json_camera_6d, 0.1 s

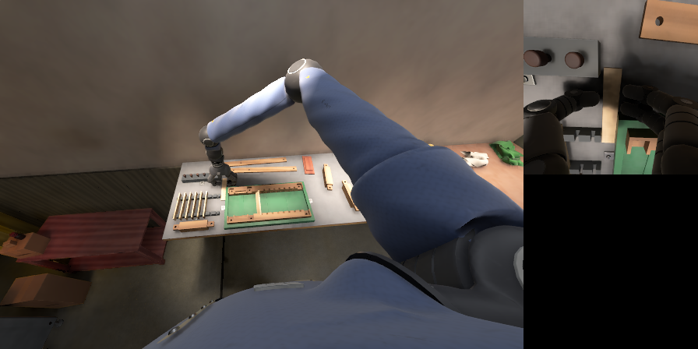R -220 59 1024, 0 63 77, 100 -5 4, 33, tips 0 -29 159, 15 27 160, -15 27 160. Base. Head -15 50. Camera 837, 0 -63 -78
{"arm": {"position": [-0.220, 0.059, 1.024], "rotation": [-0.066, -0.773, 0.631, 0.998, -0.052, 0.041], "gripper": 0.033, "thumb": [0.000, -0.029, 0.159], "index": [0.015, 0.027, 0.160], "middle": [-0.015, 0.027, 0.160]}, "base": [0.000, 0.000, 0.000], "head": [-0.264, 0.881]}

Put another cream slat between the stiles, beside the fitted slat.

{"arm": {"position": [-0.221, 0.059, 1.024], "rotation": [-0.066, -0.774, 0.630, 0.998, -0.052, 0.041], "gripper": 0.021, "thumb": [0.000, -0.021, 0.159], "index": [0.015, 0.019, 0.160], "middle": [-0.015, 0.019, 0.160]}, "base": [0.000, 0.000, 0.000], "head": [-0.263, 0.881]}
